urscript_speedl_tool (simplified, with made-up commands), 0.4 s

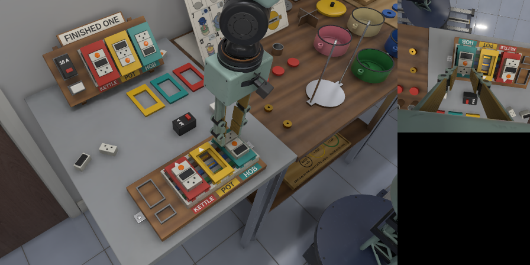R 84 663 515, -1 100 -1, -79 -1 -61, 42. Base. Camera 747, 1 79 61, 100 -1 0

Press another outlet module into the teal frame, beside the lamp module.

speedl(in_tool([0.001, 0.001, 0.011, 0.00, 0.00, 0.00]), a=5)
rq_move(208)
set_base([0.000, 0.000, 0.000])
